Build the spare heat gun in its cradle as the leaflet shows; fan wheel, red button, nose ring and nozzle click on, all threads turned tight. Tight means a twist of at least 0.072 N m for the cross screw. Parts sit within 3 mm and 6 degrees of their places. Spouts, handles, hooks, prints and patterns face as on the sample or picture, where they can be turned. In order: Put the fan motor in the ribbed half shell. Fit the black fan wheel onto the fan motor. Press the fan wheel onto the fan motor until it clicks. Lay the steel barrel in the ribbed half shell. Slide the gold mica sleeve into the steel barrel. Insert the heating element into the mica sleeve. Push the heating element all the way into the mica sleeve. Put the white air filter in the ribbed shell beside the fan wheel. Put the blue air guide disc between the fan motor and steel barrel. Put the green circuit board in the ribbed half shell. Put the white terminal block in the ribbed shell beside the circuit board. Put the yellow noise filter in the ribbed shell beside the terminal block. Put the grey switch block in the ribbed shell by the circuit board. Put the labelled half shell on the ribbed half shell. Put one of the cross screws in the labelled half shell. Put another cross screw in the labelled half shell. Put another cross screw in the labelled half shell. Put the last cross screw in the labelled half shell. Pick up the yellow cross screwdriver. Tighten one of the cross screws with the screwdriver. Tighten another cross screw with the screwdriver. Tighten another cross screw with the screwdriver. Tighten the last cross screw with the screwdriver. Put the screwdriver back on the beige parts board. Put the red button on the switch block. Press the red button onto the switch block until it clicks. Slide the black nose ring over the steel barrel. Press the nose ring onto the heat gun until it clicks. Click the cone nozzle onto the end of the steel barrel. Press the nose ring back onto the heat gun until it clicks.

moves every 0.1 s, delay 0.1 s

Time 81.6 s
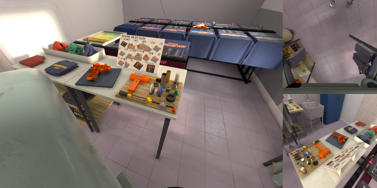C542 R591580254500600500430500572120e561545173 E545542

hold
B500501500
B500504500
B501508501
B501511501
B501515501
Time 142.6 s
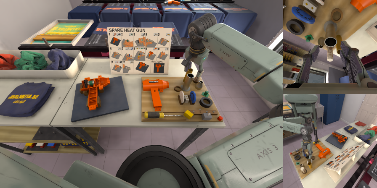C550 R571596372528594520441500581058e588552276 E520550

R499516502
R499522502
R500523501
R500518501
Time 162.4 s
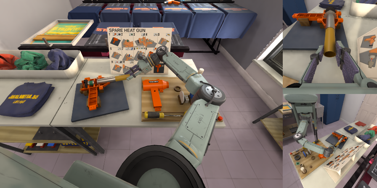C550 R481617386416549477473500596031e565588315 E520550

hold
hold
R498500499
R495500498
R491500497
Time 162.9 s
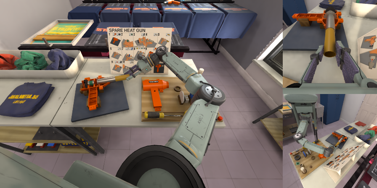C550 R480617386416549477473500596031e565588315 E520550

R487500496
R482500495
R479500495
R479500495
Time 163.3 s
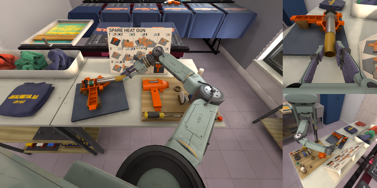C550 R474617384416549477473500596031e564588316 E520550

R481500495
R487500496
R492500498
R496500499
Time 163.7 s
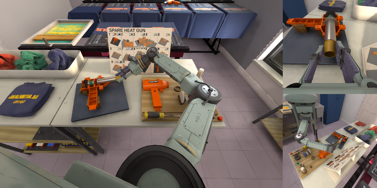C550 R467617382416549477473500596031e563588317 E520550

hold
hold
hold
R500500500500500500508
hold
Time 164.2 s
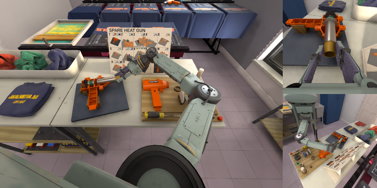C550 R466617382416549477473500596031e563589317 E520550

hold
hold
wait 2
R504500501
R509500502
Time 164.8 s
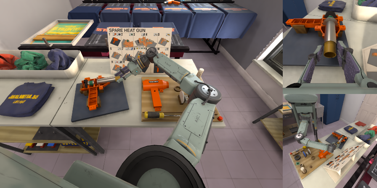C550 R466617382416549477473500596040e563589317 E520550

R516500503499500501500
R520501501499500503500
R518503495498501506500
R512504488498501510500
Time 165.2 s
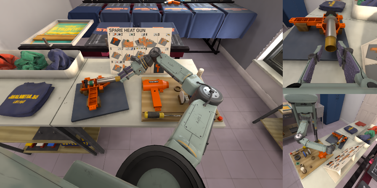C550 R471617383415548476473501596040e564590316 E520550

R503504487498501509500
R496503490498500506500
R491501492
R489500495e499501501
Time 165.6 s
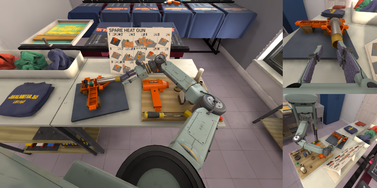C550 R474619378410537477475500597040e568598310 E520550

R488500497500500501500e499498502
R488500497e498498503
R490500497e498500502
R492500498
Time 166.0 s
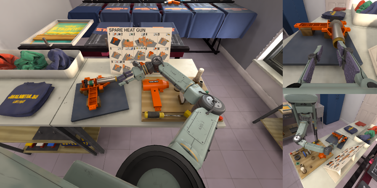C550 R469619376409534476474500597040e568598311 E520550

R495500499
R497500499
hold
hold
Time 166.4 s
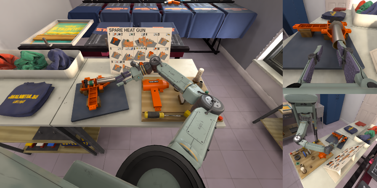C550 R467619375409534476475500597040e567598311 E520550

hold
R502500501
R505499502
R511498503
R515497504
